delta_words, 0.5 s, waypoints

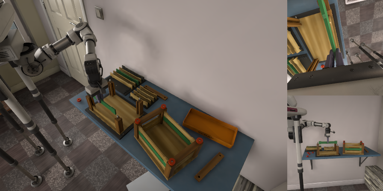R -240 683 655, 0 100 0, -66 0 -75, 7. Base. Camera 873, 0 70 71, 100 -1 0

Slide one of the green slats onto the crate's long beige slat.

R down 22 near 1 tipaway 0 close 7 B500500500
